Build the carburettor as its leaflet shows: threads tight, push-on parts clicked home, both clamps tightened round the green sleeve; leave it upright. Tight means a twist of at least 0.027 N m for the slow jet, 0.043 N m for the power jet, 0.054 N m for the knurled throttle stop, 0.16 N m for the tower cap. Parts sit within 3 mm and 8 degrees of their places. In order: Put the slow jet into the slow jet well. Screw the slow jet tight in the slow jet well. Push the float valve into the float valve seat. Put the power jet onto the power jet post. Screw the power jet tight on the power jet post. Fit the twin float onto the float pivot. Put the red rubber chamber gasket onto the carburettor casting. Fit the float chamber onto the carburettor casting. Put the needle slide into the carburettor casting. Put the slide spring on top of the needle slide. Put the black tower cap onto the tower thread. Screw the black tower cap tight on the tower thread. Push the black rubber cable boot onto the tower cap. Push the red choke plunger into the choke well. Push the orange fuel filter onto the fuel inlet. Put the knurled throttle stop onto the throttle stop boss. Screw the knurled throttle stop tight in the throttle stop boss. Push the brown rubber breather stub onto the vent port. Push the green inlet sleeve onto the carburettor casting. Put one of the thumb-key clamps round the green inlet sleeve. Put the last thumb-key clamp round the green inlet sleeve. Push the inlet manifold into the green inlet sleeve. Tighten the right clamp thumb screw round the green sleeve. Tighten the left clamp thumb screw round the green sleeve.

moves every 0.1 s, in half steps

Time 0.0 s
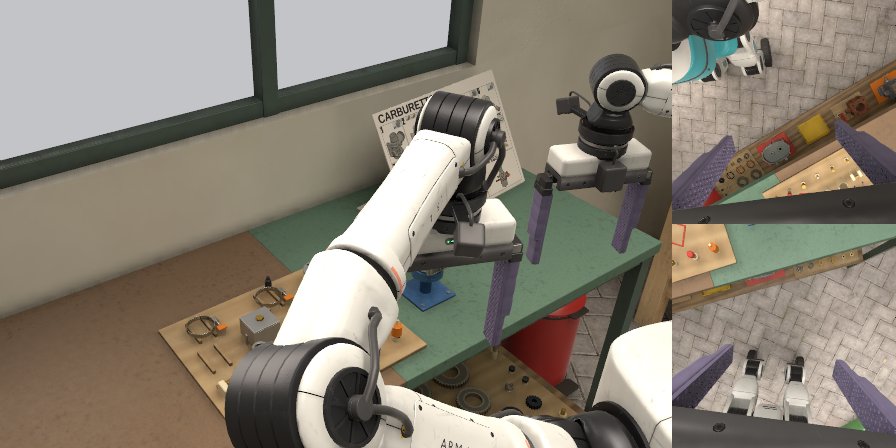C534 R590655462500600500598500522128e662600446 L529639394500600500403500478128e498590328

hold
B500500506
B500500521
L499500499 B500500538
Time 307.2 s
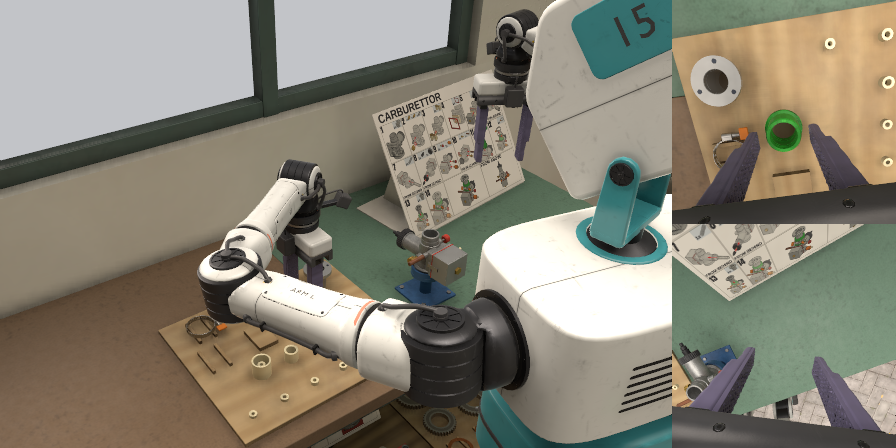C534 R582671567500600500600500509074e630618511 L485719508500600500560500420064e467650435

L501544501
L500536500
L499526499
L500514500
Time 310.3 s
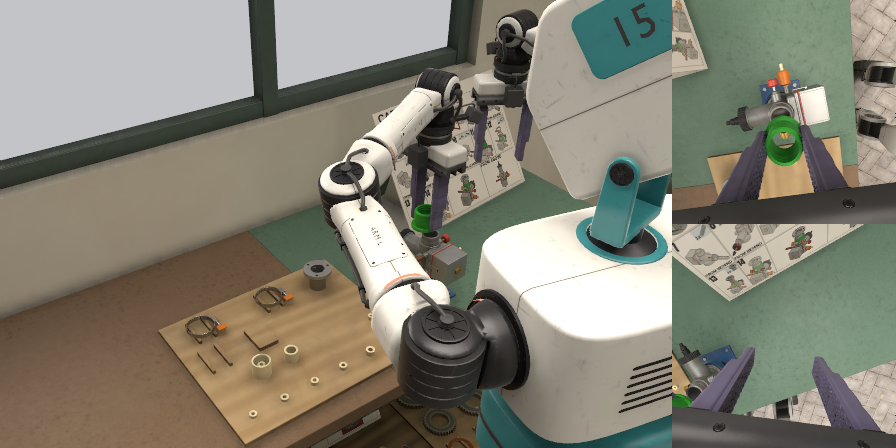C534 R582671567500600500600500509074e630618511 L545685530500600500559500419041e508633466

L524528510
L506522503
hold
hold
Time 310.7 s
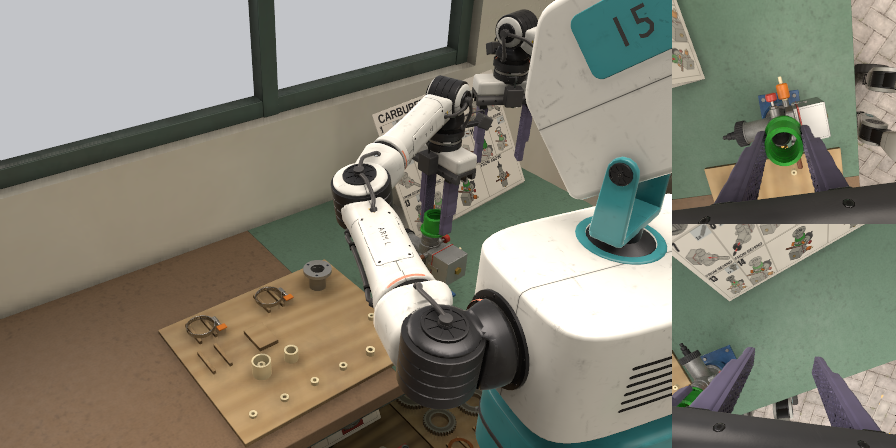C534 R582671567500600500600500509074e630618511 L548689531500600500559500419042e510634467

hold
L500500500500502500496
hold
L499500501500500500504
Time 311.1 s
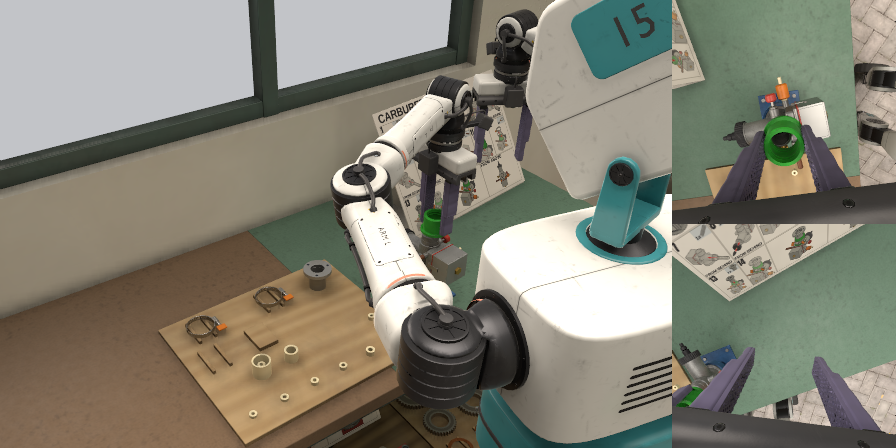C534 R582671567500600500600500509074e630618511 L548689531500600500558500419045e510634467

L494502506500498500500
L493502507500496500500
L494504506
L496508504
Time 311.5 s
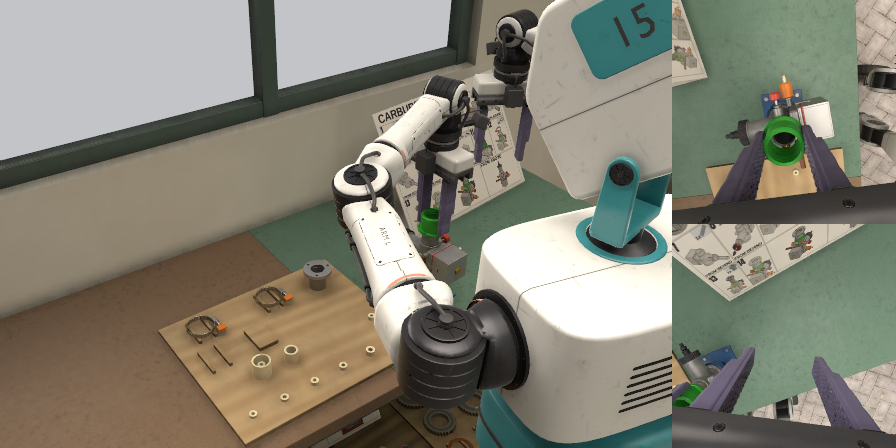C534 R582671567500600500600500509074e630618511 L546690532500600500560500420046e511634467

L499510501
L500510500
L500510500
L499510499
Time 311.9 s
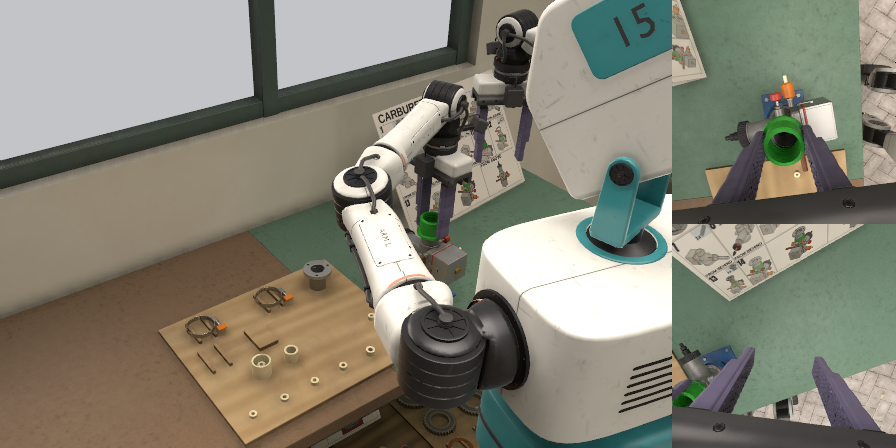C534 R582671567500600500600500509074e630618511 L546692532500600500560500420046e511636467

L500512500
L500514500
L501512501501500499500
L501510501
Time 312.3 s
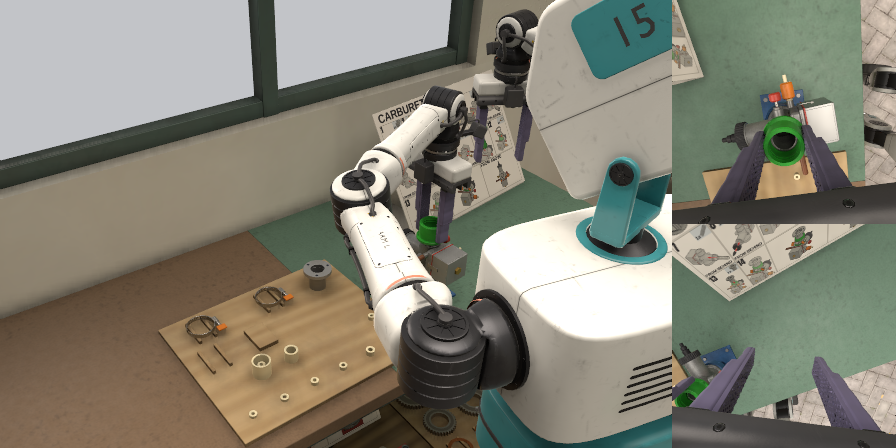C534 R582671567500600500600500509074e630618511 L546694532500600500560500420046e510637467

L500510500
L501512501
L501510501
L501510501
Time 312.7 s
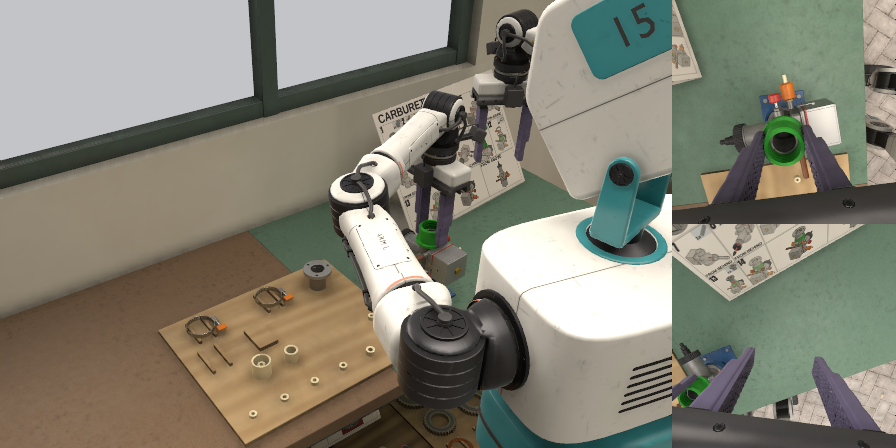C534 R582671567500600500600500509074e630618511 L546696532500600501560500420046e509638467

L501514501
L501520501
L501524501
L501528501
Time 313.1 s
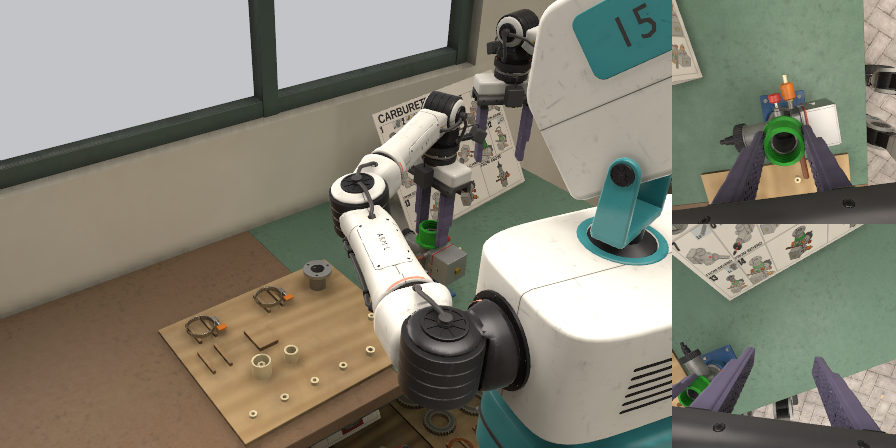C534 R582671566500600501600500509074e630618511 L546696532500600501560501420046e509638467

L501532501
L500500503
hold
hold
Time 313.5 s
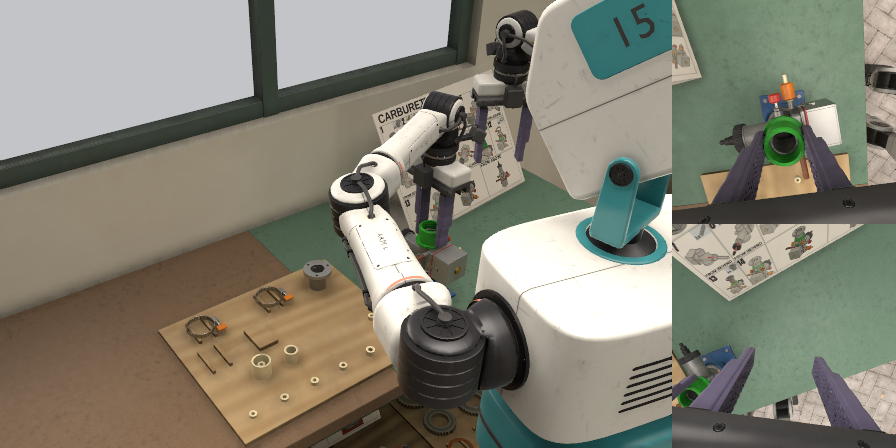C534 R582672567500600500600500509074e630618511 L546697532500600500559500420046e510638467

hold
hold
hold
L500500500500500500516
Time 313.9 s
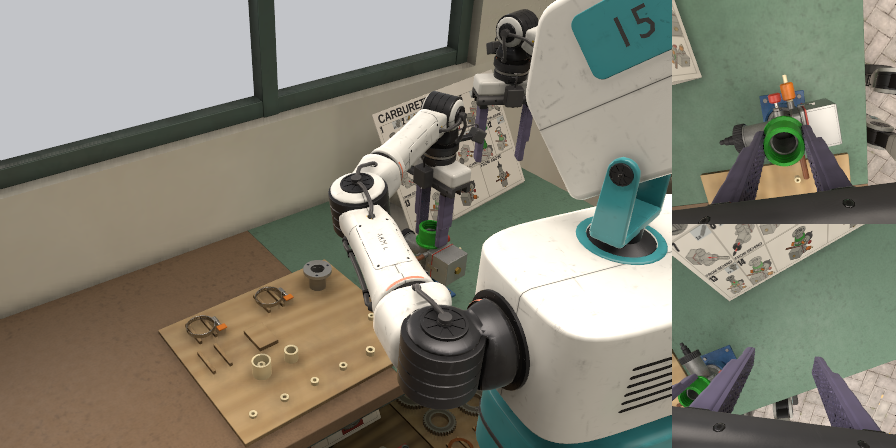C534 R582671567500600500600500509074e630618511 L546697532500600500559500420046e509638467

hold
hold
hold
hold
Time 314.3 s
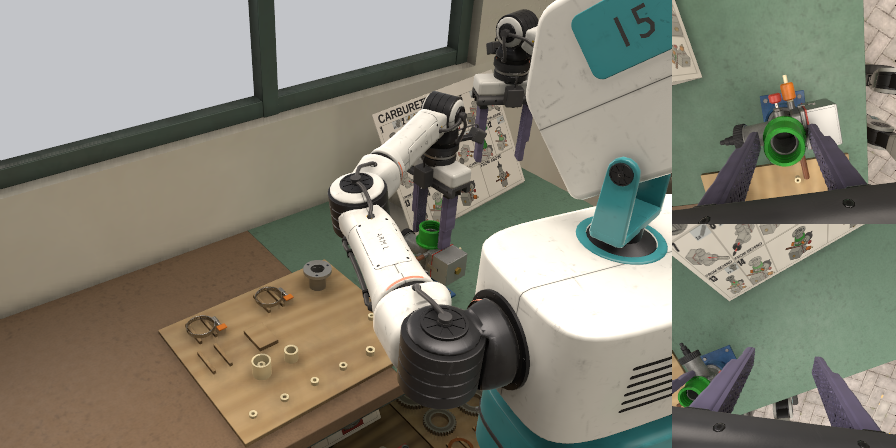C534 R582671567500600500600500509074e630618511 L546697532500600501560500420062e509638467

hold
L500492500
L500472500
L499452499500500500488
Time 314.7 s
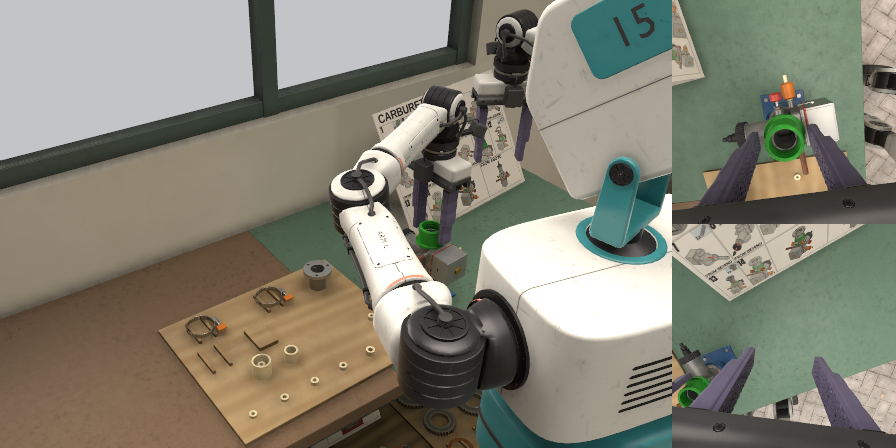C534 R582671567500600500600500509074e630618511 L546692532500600501560500420062e510637467

L493440498501500499500
L476440495501500496500
L444456490503498494500
L417476483503498494500
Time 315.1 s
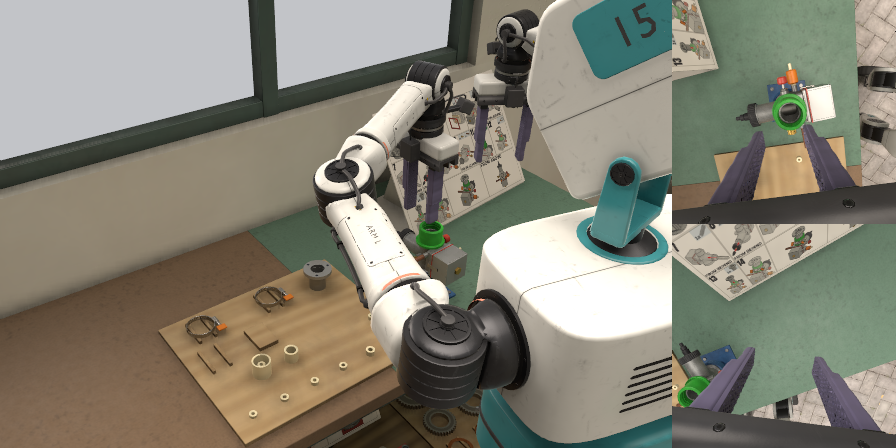C534 R582671567500600500600500509074e630618511 L537681530503600503560500420050e504631464

L404496478503500494500
L404508475503500494500
L406514474
L404518473503500497500
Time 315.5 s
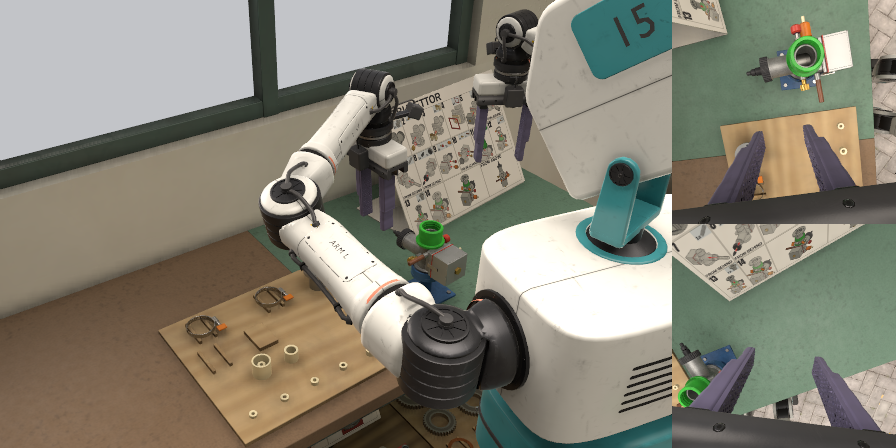C534 R582671567500600500600500509074e630618511 L516683525507600505560500420050e486634455

L406522471503500497500
L406522471501500496500
L409524471
L409526471501500499500
